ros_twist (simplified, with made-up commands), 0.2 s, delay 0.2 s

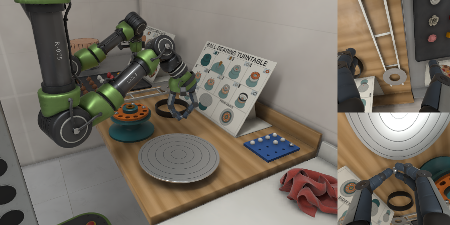R 436 -208 113, 1 0 -100, -86 51 -1, 5, tips 0 -11 144, 12 11 146, -12 10 146. L 533 281 131, 0 -1 -100, 42 91 -1, 126, tips 0 86 139, 12 -85 140, -12 -85 140. Base. Camera -58 -837 522, 51 73 -45, 82 -57 0

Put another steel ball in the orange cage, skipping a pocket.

right_twist: {linear: {x: -0.170, y: 0.165, z: 0.023}, angular: {x: -0.01, y: 0.00, z: 0.15}}
right_gripper: {position: 0.000}
right_thumb: {thumb_x: 0.000, thumb_y: 0.000, thumb_z: 0.000}
right_index: {index_x: 0.000, index_y: 0.000, index_z: 0.000}
right_middle: {middle_x: 0.000, middle_y: 0.000, middle_z: 0.000}
left_twist: {linear: {x: 0.000, y: 0.000, z: 0.000}, angular: {x: 0.00, y: 0.00, z: 0.00}}
left_gripper: {position: 0.126}
left_thumb: {thumb_x: 0.000, thumb_y: 0.000, thumb_z: 0.000}
left_index: {index_x: 0.000, index_y: 0.000, index_z: 0.000}
left_middle: {middle_x: 0.000, middle_y: 0.000, middle_z: 0.000}
cmd_vel: {linear: {x: 0.000, y: 0.000}, angular: {z: 0.00}}
